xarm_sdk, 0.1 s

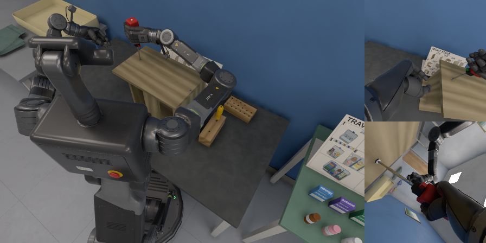R 568 76 488, 78 62 -3, -62 78 -6, 0, tips 16 39 120, 24 56 124, 5 41 117, -11 47 119, -26 67 109. L 550 214 402, -25 -77 -59, -96 13 25, 5, tips 15 -33 125, 16 -62 126, 7 -44 74, -9 -40 66, -22 -39 59. Base. Camera -297 -298 1050, 56 8 -83, 15 -99 0
right.set_servo_cartesian([567.7, 76.1, 488.1, -115.5, 86.5, -76.8])
right.set_gripper_position(0)
right.move_thumb(16.1, 39.4, 119.9)
right.move_index(23.6, 55.5, 123.6)
right.move_middle(5.0, 40.6, 116.7)
right.move_ring(-11.4, 46.7, 118.8)
right.move_little(-26.4, 67.0, 108.9)
left.set_servo_cartesian([550.2, 214.2, 402.3, 157.2, -50.2, -79.6])
left.set_gripper_position(44)
left.move_thumb(15.2, -32.6, 124.6)
left.move_index(15.5, -61.6, 125.6)
left.move_middle(6.5, -43.6, 74.4)
left.move_ring(-9.5, -40.1, 65.5)
left.move_little(-21.6, -39.0, 59.3)
base.move(0.0, 0.0, 0.0)

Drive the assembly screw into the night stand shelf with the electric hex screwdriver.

right.set_servo_cartesian([569.9, 72.8, 478.0, -121.5, 86.1, -84.9])
right.move_thumb(17.1, 70.4, 103.9)
right.move_index(19.1, 35.3, 115.3)
right.move_middle(5.0, 39.0, 115.6)
right.move_ring(-11.1, 44.2, 117.8)
right.move_little(-26.5, 66.3, 108.9)
left.set_servo_cartesian([550.5, 214.2, 402.2, 157.1, -50.2, -79.6])
left.set_gripper_position(48)
left.move_index(15.4, -61.9, 125.0)
left.move_middle(6.5, -43.6, 74.5)
left.move_ring(-9.4, -40.1, 65.6)
left.move_little(-21.5, -39.0, 59.4)
base.move(0.0, -0.1, 0.0)
